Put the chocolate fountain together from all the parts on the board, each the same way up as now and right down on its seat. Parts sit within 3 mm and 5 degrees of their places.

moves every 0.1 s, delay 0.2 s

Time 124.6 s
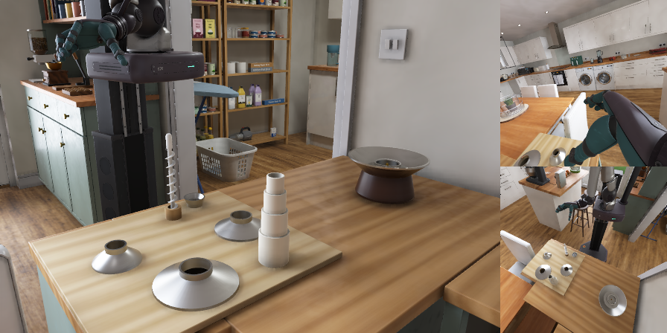C518 R418514468535558427422474443096t515488623i521606624m504606625r487607622l472604602e407409538

hold
Rm500498500
Ri498500500m500481499r500489501l500498501
Ri496500500m500456485r500458494l502476507
Ri495500500m502445462r502437467l506446496
Rm502460456r503450448l507439468
Ri498500500l505462455
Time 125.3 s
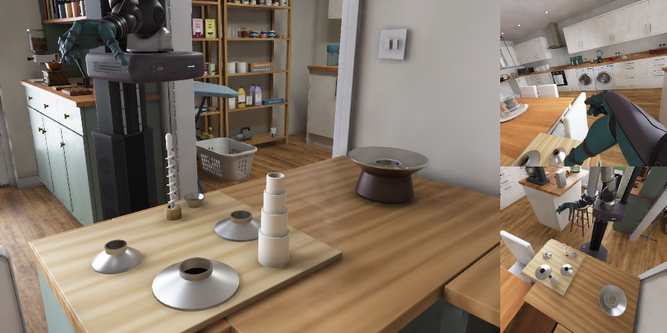C518 R418514468535558427422474443080t515488623i517606624m504561609r488562613l474576609e407409538

Rl501489465
Rm500499494l500500486
Rt500501500i500499500m500500495r500501495l500501494
R505503496t500512501i500489501
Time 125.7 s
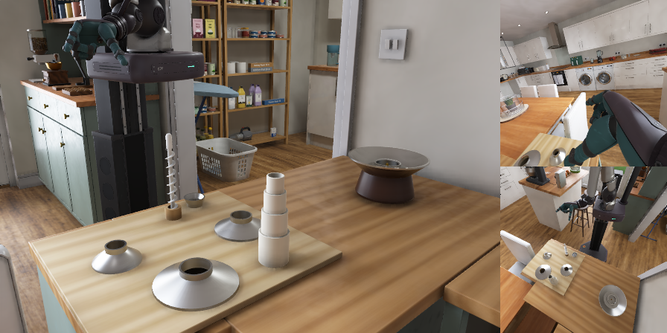C518 R418514468535558427422474443072t515488623i515605624m506543578r490539571l478538563e407409538

R514507490t500514501i500488501
R527513482502498499500t500515501i500485501r500500499
R539519474504496499500t500513500i500486500
R547523468505494499500t500513500i500487500
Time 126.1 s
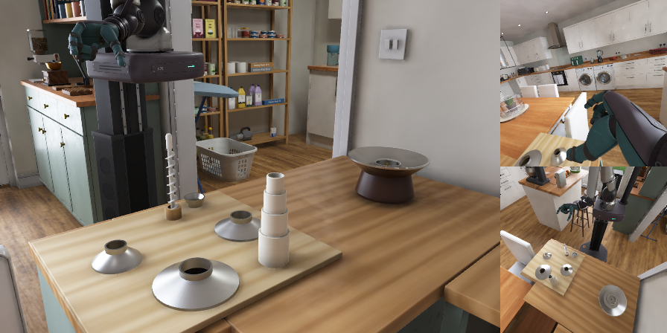C518 R421516465535559427422475442051t515502624i516592625m506544574r490540566l478539560e407411533

R551525466505493499500t500503500i500498500
R552526465506493498500t500513499i500489499m500500498r500500498l500501498e508525457
R552525465506493498500t500503500i500496500m501500500r499500500l501500500e509525460
R552525465506494498500t500503500m500500501r500500501e512526463
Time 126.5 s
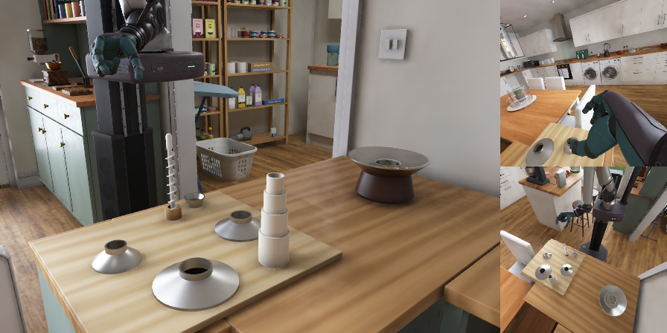C518 R438525454541562433426479436034t515513624i515580625m506544574r490540566l478539559e410418519

R551524465505494499500t500508499i500491499m501500500r500500499l501500500
R551524465505494499500t499500500i500501500m500500501r501500500
R552524465505493498500t500499500r500499500
R552524465505493498500r500500501
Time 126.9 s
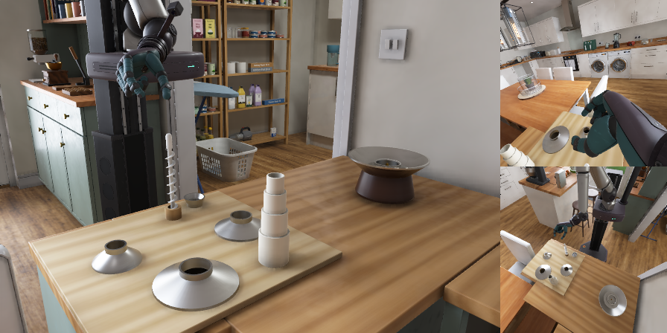C518 R455533442547566441431485429022t515521624i515572625m507544574r490540565l479539559e414427507

R551524465505494498500t500498500l500500501e519529473
R551523465505494499500e520530475
R551522466505494499500
R552522466505493498500
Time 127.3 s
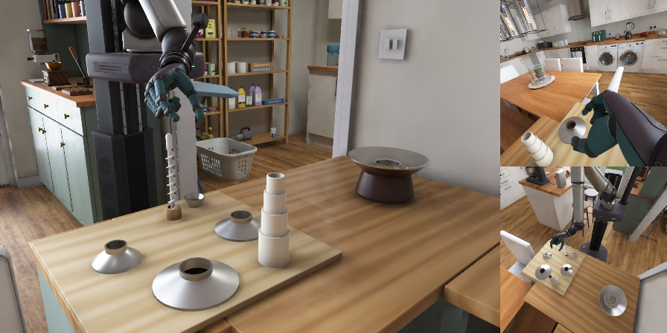C518 R473542430552568448436491424028t515517624i515577625m506544575r490540566l479539560e421437497

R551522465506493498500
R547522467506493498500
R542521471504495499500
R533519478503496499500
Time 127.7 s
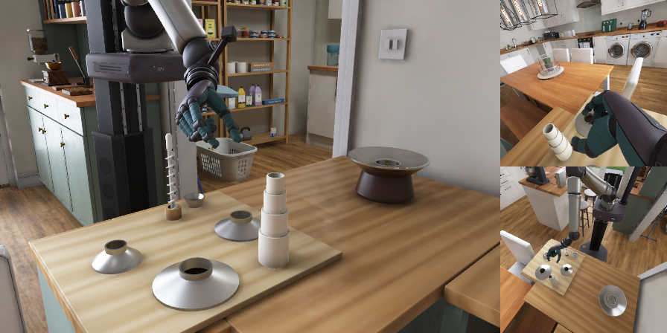C518 R491550418557570457442497418029t515517624i515577625m506544575r490540567l479539560e429447491

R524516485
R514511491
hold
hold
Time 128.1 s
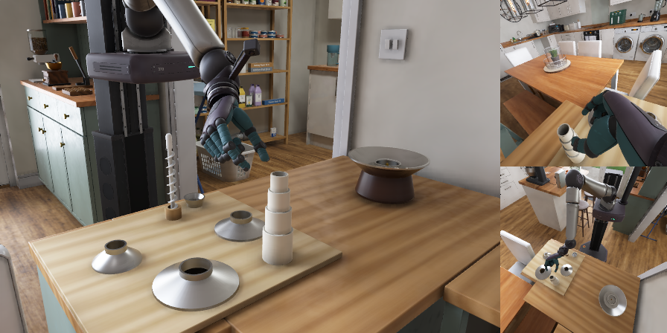C518 R500556412559571461445500416029t515517624i515577625m506544575r490540567l479539560e435455487

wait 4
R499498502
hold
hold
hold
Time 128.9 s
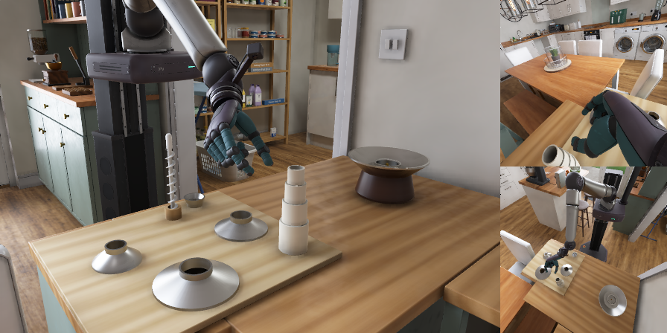C518 R501556412559571461445500416029t515517624i515577625m506544575r490540567l479539560e436455487

R499499502
R499496505
R501492510e497494502
R508491517
R516493524
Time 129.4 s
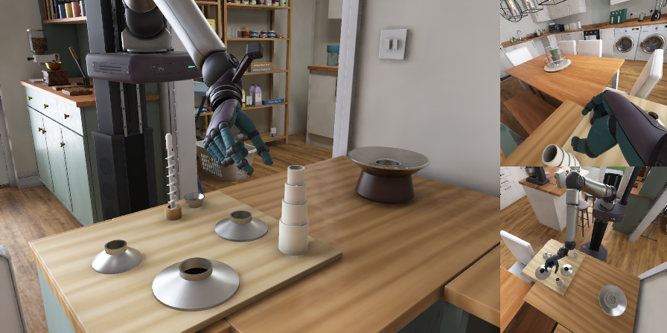C518 R501556412559571461445500416029t515517624i515577625m506544575r490540567l479539560e435454488

R522496526
R522499524
R518503517
R513506509
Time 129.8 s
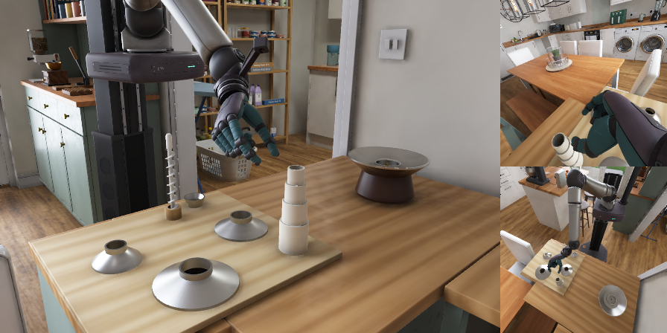C518 R506554419559571461445500416029t515517624i515577625m506544575r490540567l479539560e439452489

R508506504
hold
hold
hold
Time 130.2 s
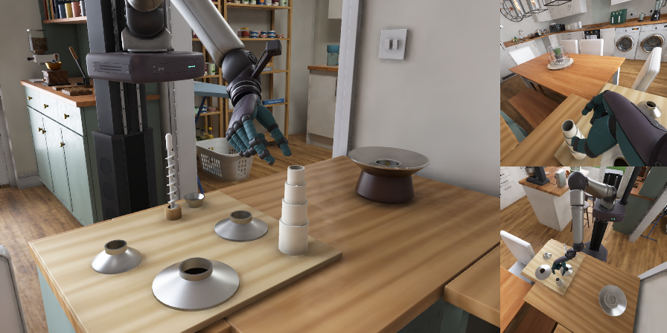C518 R511556422559571461445500416029t515517624i515577625m506544575r490540567l479539560e442454489

R504505497
R509511494
R513516492
R514517491t500505500i499496500
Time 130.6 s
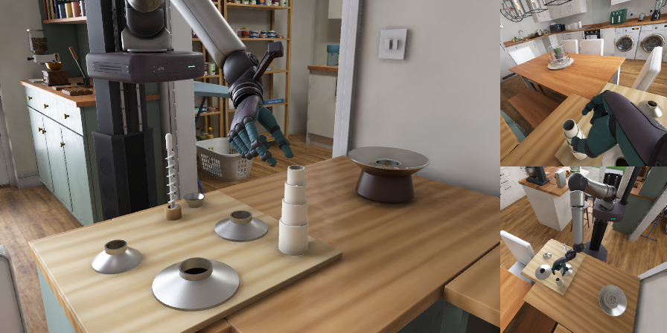C518 R512557421559571461445500416029t515517624i515577625m506544575r490540567l479539560e443456488

R512514492
R510511494t500505500i500496500
R507507497t500504500i500495500
R504504499t500503500
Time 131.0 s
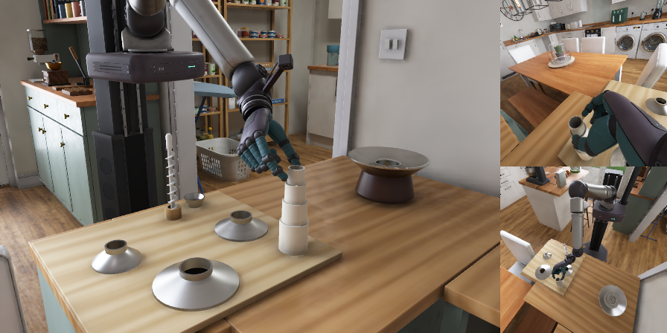C518 R516563418559571461445500416022t515521624i515574625m506543575r490540567l479539560e447462487

Rt500503500i500496500
Rt500503500i500496500
Rt500504500i500495500
Rt500504500
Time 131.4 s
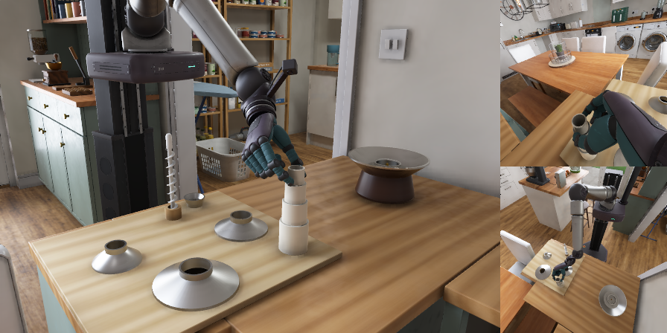C518 R517564418559571461445500416016t515525624i515569625m506543575r490540567l479539560e448464487

Rt500501500i500499500
Rt500505499i501494499m500500498r500500499l500500499
Rt501510497i502490497m500500497r500500497l500500497
Rt501512497i502487497m500500497
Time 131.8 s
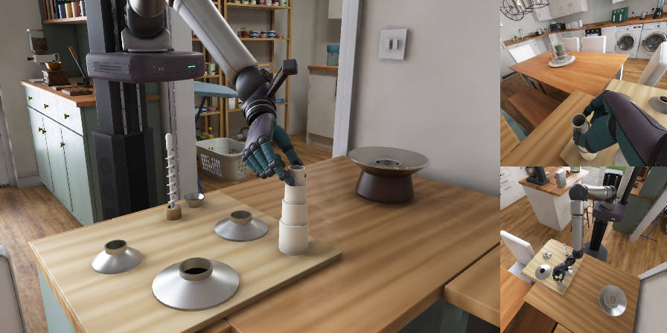C518 R517564418559571461445500416014t515526624i515567626m506543574r490540566l479539560e448464487

Rm500500497r500500497l501500497
Rt501513497i501487497m500500497r500500497l501501497
R501493503m500500497r500500497
R505484508500499500500m500500497r500500497l500500498
R514473518500497500500m500500497r500500497l500500498
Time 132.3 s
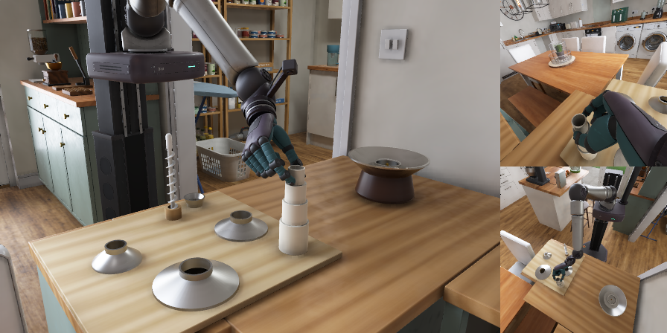C518 R517564418559571461445500416013t515527624i515566626m506544570r490540562l479540555e448463487

R524467529500494500500e503476511
R533464539500491500500m500500497r500501497l500501498
R538466544500491500500
R540467547500490500500
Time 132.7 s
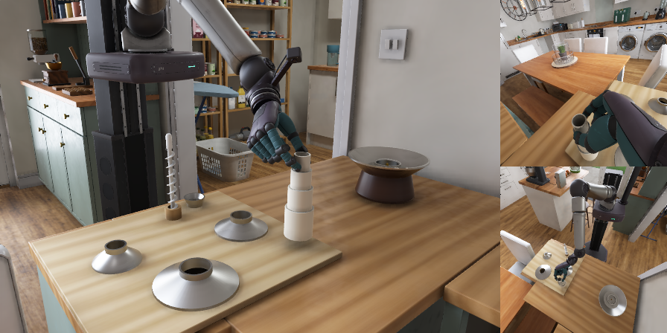C518 R523556424561571464449500414013t515527624i515566626m507544566r491540559l479540553e448456490

R541470548500491500500m500501498r499501499l500501499
R541472549500490500500
R542474550500490500500e515486516
R543475550500490500500r500502499e515489515
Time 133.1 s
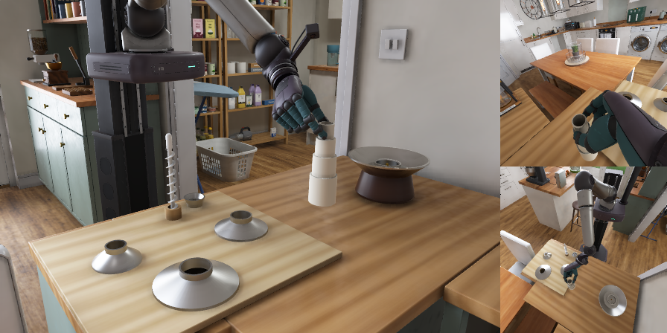C518 R537545440564571471458500409013t515527624i515566626m507544564r490541557l478541551e453448497

R543477550500491500500
R543479550500491499500
R544483551500491499500
R545486551500491499500
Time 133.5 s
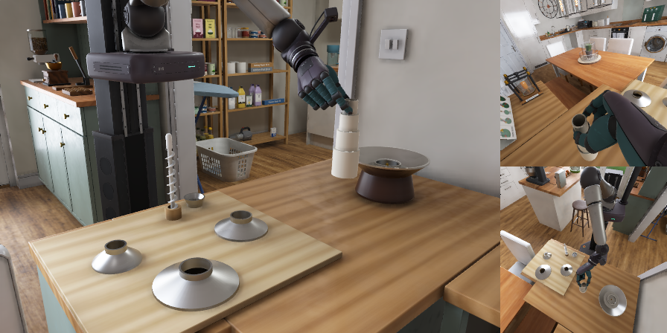C518 R551537456567571478469500405013t515527624i515566626m507545563r490543556l478542551e459444502

R545489551500492500500
R545493551500491500500
R545498552500490500500e528512513
R542503548500491500500e527516511
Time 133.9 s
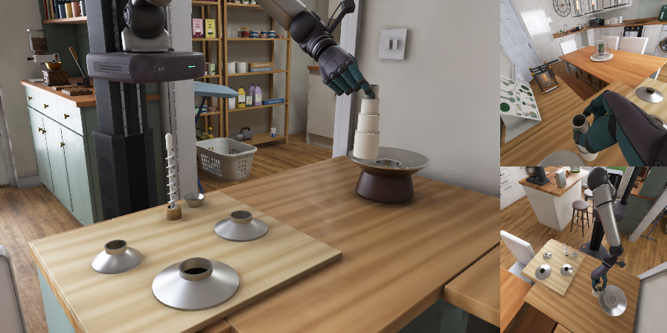C518 R567533474569571484478500402013t515527624i515566626m507545563r490543556l478542551e467445508

R536508541500493500500
R526511530500495499500
R516515519500496499500
R507516509
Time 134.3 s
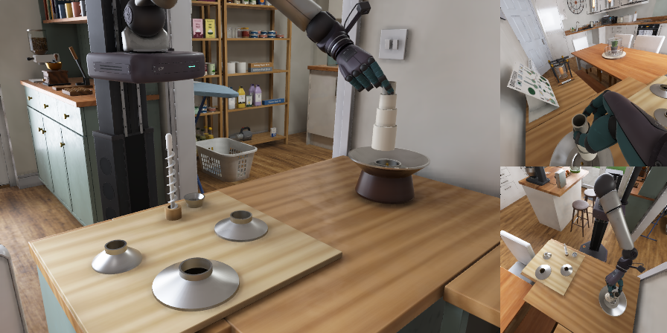C518 R581535489570571491488500401013t515527624i515566626m507545563r490543556l478542551e476450511

R501516504
R499512501
hold
hold
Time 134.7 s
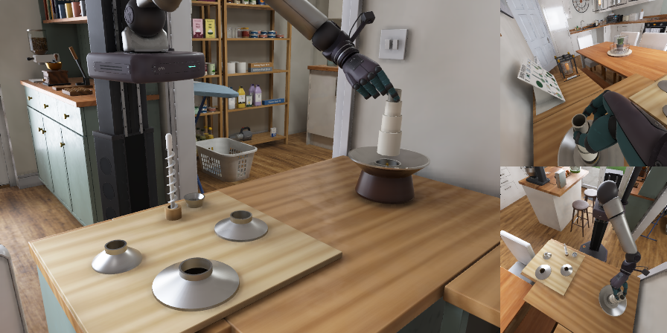C518 R584540493571570493490500400013t515527624i515566626m507545563r490543556l478542551e479454512

hold
hold
hold
hold
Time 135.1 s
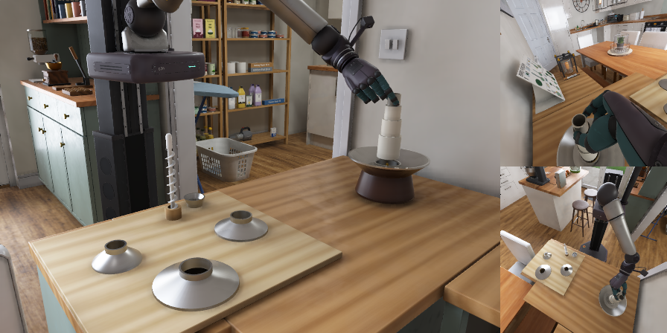C518 R584541493571570493490500400013t515527624i515566626m507545563r490543556l478542551e479454511

R498498499
hold
hold
R498501499
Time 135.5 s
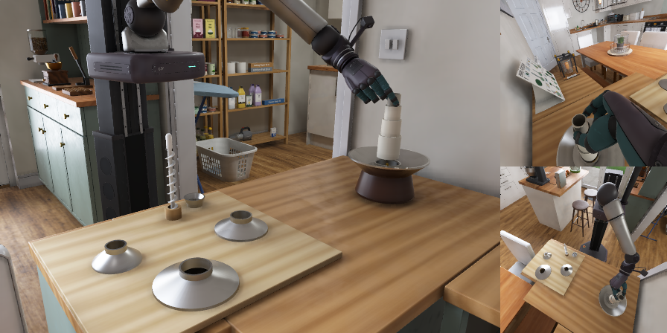C518 R584541493571570493490500400013t515527624i515566626m507545563r490543556l478542551e479454511

R498504498
R498507498
R499507499
R499508500
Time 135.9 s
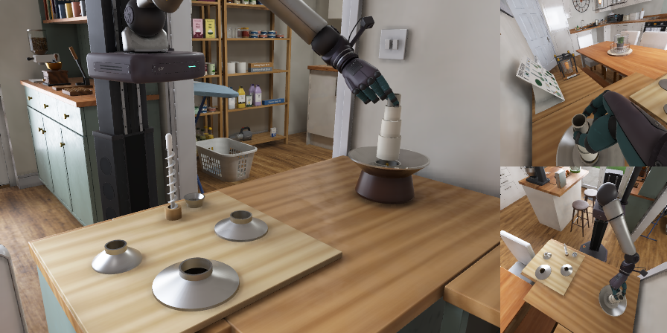C518 R584542492571570493490500400013t515527624i515566626m507545563r490543556l478542551e479455511

R498508500
R498510500
R498511500
R497514500
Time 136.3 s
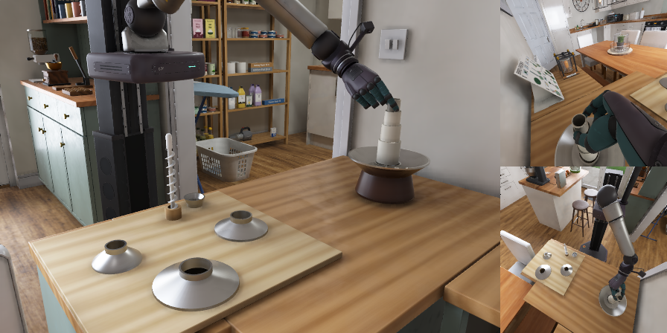C518 R584545492571570493490500400013t515527624i515566626m507545563r490543556l478542551e480457511

R497516500
R497515501
Rt497512497
hold
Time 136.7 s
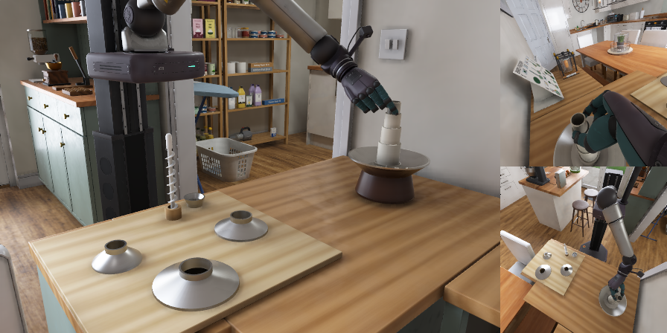C518 R584548492571570493490499400013t518527624i516565625m507545563r490543556l478542551e481459511

hold
R498509503t496517495i502485495
R498510505t499528490i504474489m500500501r500499501l500500501
R498512505t501536485i506466484r500500501
R497515505t500536484i504466483
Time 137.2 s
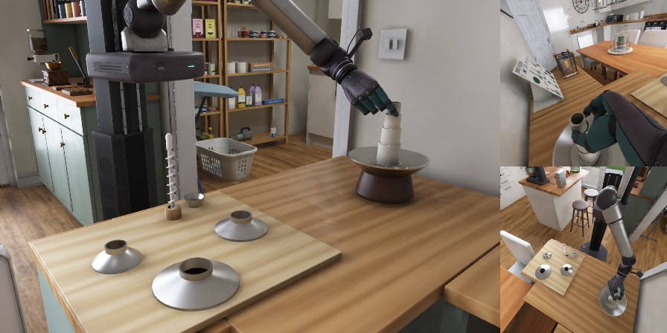C518 R584548492572569492490499400013t519527624i516565625m507545563r490543556l478542551e482459511

R497518504m500500499r500501499l500500499
R498521503
hold
hold
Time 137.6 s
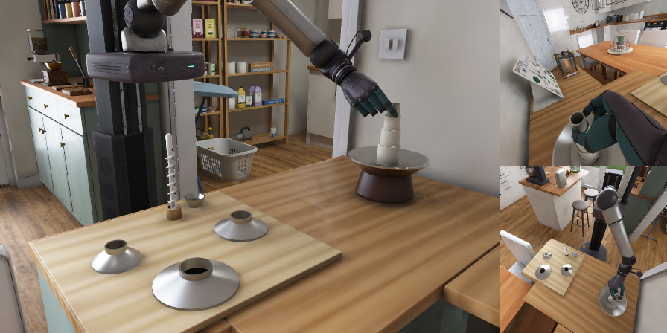C518 R584550493572569492490499401012t519528624i517565625m507545563r490543556l478542551e482461511

R498514502502500502500
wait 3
R498510501t499519494i501482494
R499505501t501500500i500499500
R499502500t500498500i500502500
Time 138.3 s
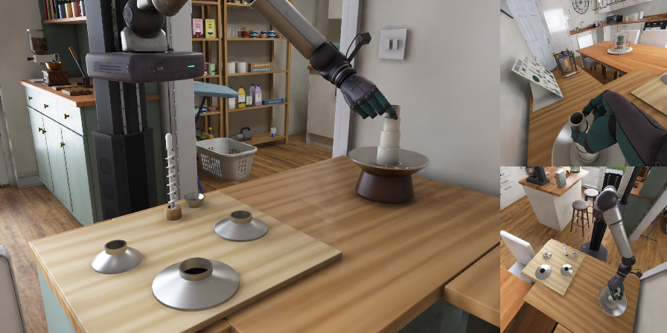C518 R584551493572569492490499401012t520527624i518564625m507545563r490543556l478542551e483461511

R500499500t499497500i500504500
R499498500t497492500i499509501m500499503r500499502l500499501
Rt495493500i498511501m500499506r500498505l501497503
Rt495495500i497508500r500499504l500499504
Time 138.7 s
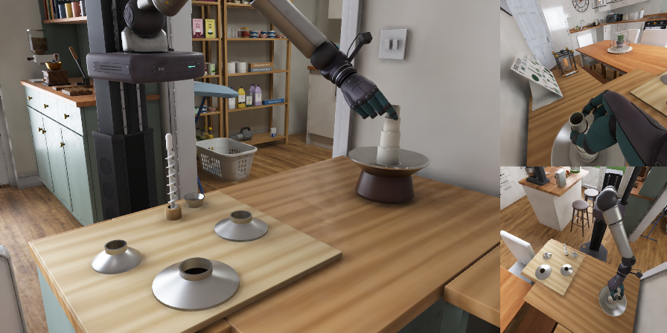C518 R584551492571570493490500400017t520524624i518567625m507545563r490543556l478542551e482460511

Rt497499500i498501500m500500506r500497504l501499503
Rt499501500m500500506r500498504l500501504
Rl501499504
R494495500l501499504
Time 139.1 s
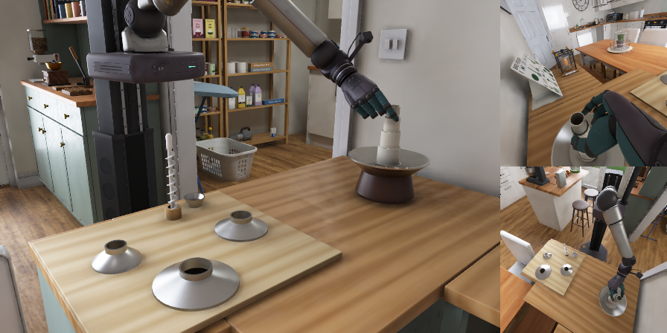C518 R584550492570571493490500400027t515518624i516576626m507543570r490540561l478540555e482460511

R485486500r500500502
R472481498500503501500l500500501
R461481494500507502500r500500502
R450487490501512504500t499504500i499494499r500501501e479477495
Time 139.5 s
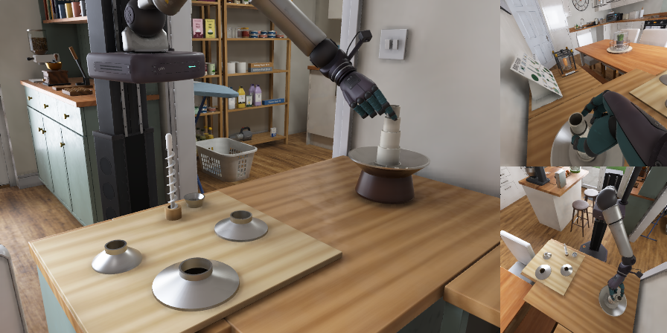C518 R582548493571571493490500401025t516519624i516575626m507544574r490540565l479539559e479456511

R442493487502516505500
R435497484502518506500t500504500i500495500
R432500483503519506500t500504500
R430501483503520505500t501507499i501493499r500500499
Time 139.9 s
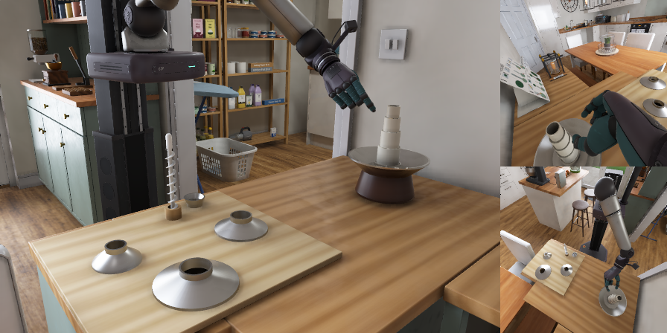C518 R565544489566574484476501403020t515522624i515570625m507544574r490540566l479539559e472448509

R430501482503521505500t500502500i500499500r499500500
R430501482502521504500t501507499i501492498m500500499r500500499l500500499
R430501483502520504500t499498501i499503501m500500501r500500501l501500500e476487494
R430500483502520503500
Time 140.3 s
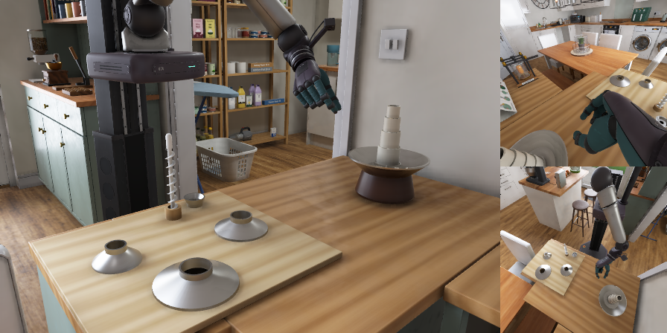C518 R542545483557578473455502411013t515527624i516566625m507544574r490540565l479539559e464441508

R430500483502520503500i499505501l500500501
R430499483501520502500
R430499484501520501500
R430499484500520501500
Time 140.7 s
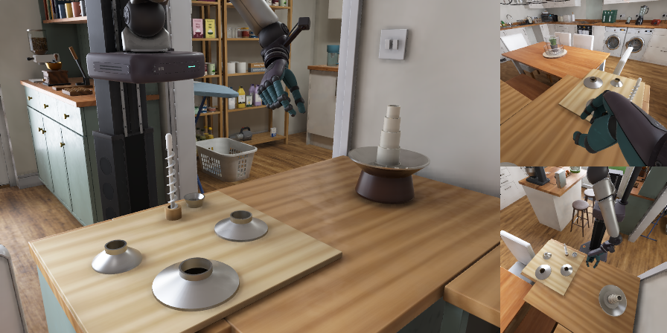C518 R519545477547580463436502423015t515525625i515568626m507544575r490540566l479539560e455436507

R430498485500520501500
R430498485499520500500e473490498
R431497485499520500500e473491498
R431497485498520500500e473492499
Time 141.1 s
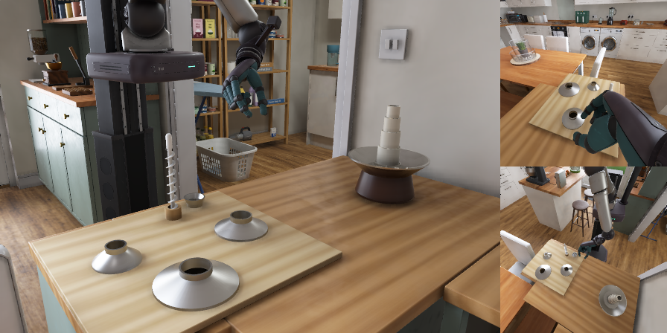C518 R495544471536581453420501440016t515525625i515568625m507544575r490540566l479539560e447432506

R431497485497520500500e475492500
R434499485497520500500
R440503485497518499500
R451505485497515500500
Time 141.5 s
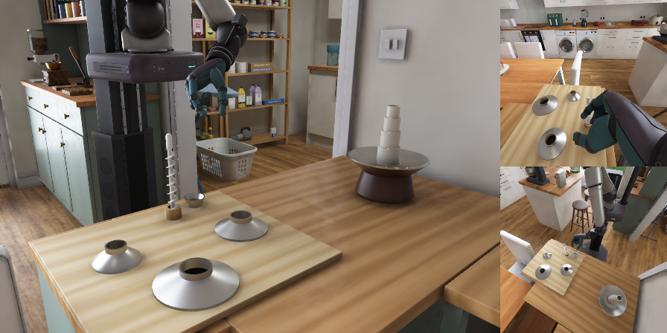C518 R472544465525579444408501460016t515525625i515568625m507544575r490540566l479539560e438429506

R464506488498512500500
R477504492499508500500
hold
hold
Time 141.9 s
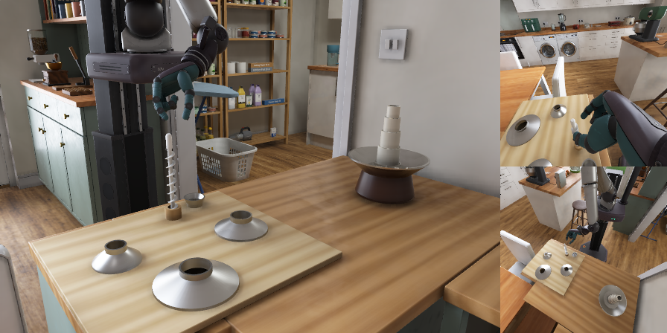C518 R456545460515578439403500476016t515525625i515568625m507544575r490540566l479539560e434430505

R498500501
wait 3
R500500501
R501500502
hold
hold
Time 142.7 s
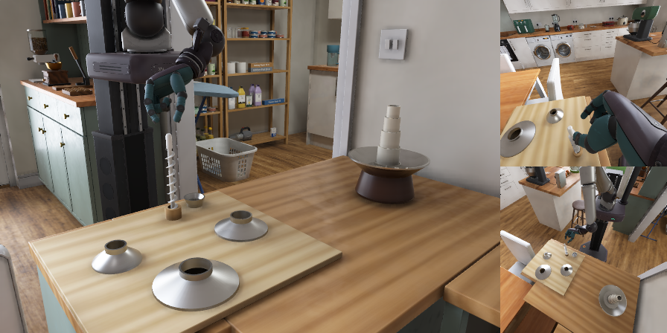C518 R454546460514577438402500478016t515525625i515568625m507544575r490540566l479539560e434430504

hold
hold
R500506496
R501512490
R502517486
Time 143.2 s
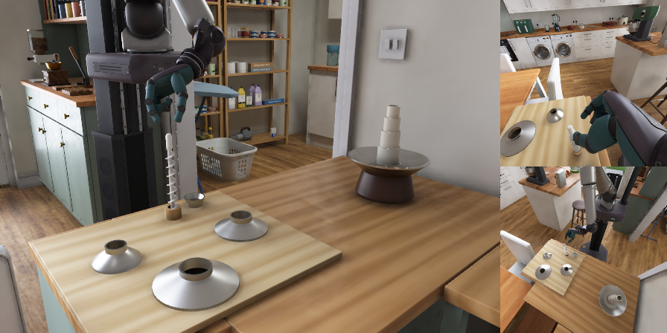C518 R454546460514577438402500478016t515525625i515568625m507544575r490540566l479539560e434431504

R502518485
R502516487
R501513490t500507500i500495500
R501508493
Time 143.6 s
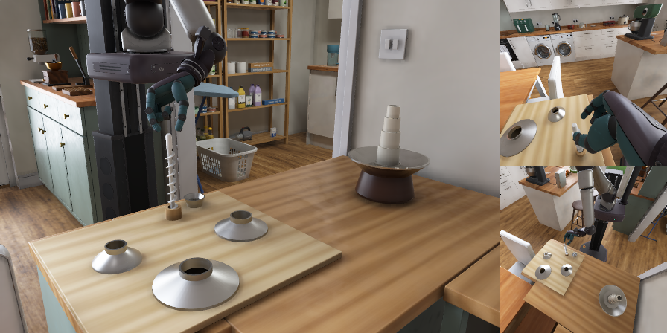C518 R455551455514577438402500478016t515525625i515568625m507544575r490540566l479539560e436436499

R500505497t500507500i500494500
Rt500506500i500494500
Rt500505500i501494500
Rt500506500i501494500
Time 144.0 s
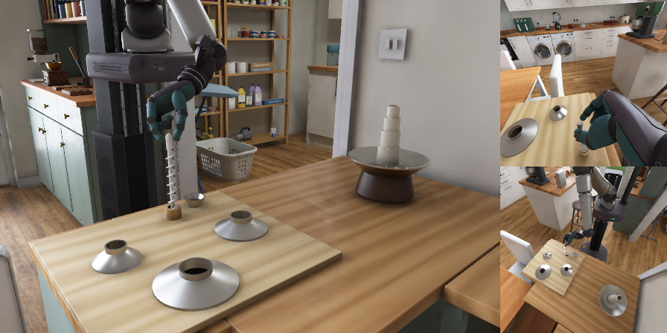C518 R456554453514577438402500478006t515532625i515563626m507544575r490540566l479539560e437438498

Rt500502499i500498499
Rt501506498i501494498m500500499r500500499l500500499
Rt501510496i502490496m500500497r500500497l501500497
Rt501513496i502488496
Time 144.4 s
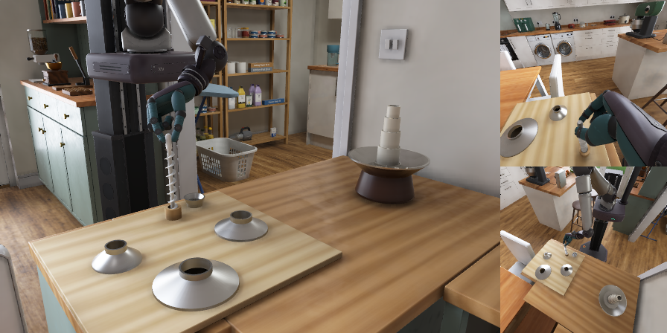C518 R456554453514577438402500478001t515535625i516559626m507544575r490540566l478539560e437438498

Rt501512496m500500497r500500497l501501497
R499493501t501510497i501490497m500500497r500500497l501500497
R499482501m500500497r500500497l500500498e493488508
R499472501t501509497i502491497m500500497r500500497l500500498e490481514
